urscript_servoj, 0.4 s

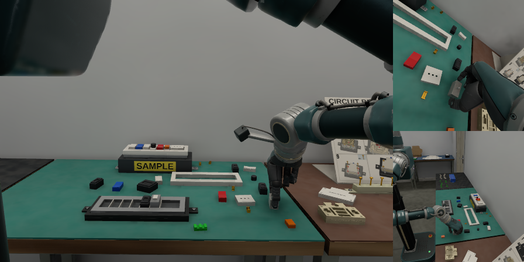R joints -27 59 4 114 30 -49 41, 402 -378 24, -1 1 -100, 98 -20 -1, 33, tips 15 14 124, 15 80 125, 7 43 74, -10 40 66, -22 38 59. Torso joints 776. Base. Camera -224 -176 309, 98 -1 -19, -1 -100 2
servoj([-0.4796, 1.0349, 0.0633, 1.9937, 0.5274, -0.8539, 0.7218])
rq_move(168)
set_thumb([0.015, 0.014, 0.124])
set_index([0.015, 0.080, 0.125])
set_middle([0.007, 0.043, 0.074])
set_ring([-0.010, 0.040, 0.066])
set_little([-0.022, 0.038, 0.059])
set_torso([0.776])
set_base([0.000, 0.000, 0.0000])

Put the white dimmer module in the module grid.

servoj([-0.4651, 1.0131, 0.0384, 1.9667, 0.5079, -0.8332, 0.7128])
set_index([0.015, 0.080, 0.126])
set_little([-0.021, 0.038, 0.059])
set_base([0.000, 0.000, 0.0001])
